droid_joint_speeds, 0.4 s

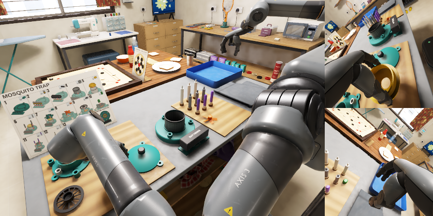R joints 82 101 -72 107 -89 60 -151, 550 -300 303, 0 0 -100, 100 0 0, 56, tips 16 10 123, 27 83 124, 6 83 125, -13 40 66. L joints -20 67 25 104 104 -81 -62, 404 484 103, 0 0 -100, -49 87 0, 86, tips 17 6 124, 28 -96 125, 6 -98 125, -17 -91 121. Torso joints 603. Base. Camera -22 574 598, 68 -48 -55, -60 -80 -4

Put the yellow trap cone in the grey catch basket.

[0.00, 0.00, 0.00, 0.00, 0.00, 0.00, 0.00, 0.42, 0.000, 0.000, 0.000, 0.000, 0.000, 0.000, 0.000, 0.000, 0.000, 0.000, 0.000, 0.000, 0.15, 0.09, -0.11, 0.52, -0.07, 0.16, 0.63, 0.27, 0.000, 0.000, 0.000, 0.000, 0.000, 0.000, 0.000, 0.000, 0.000, 0.000, 0.000, 0.000, 0.000, 0.000, 0.000, 0.000]
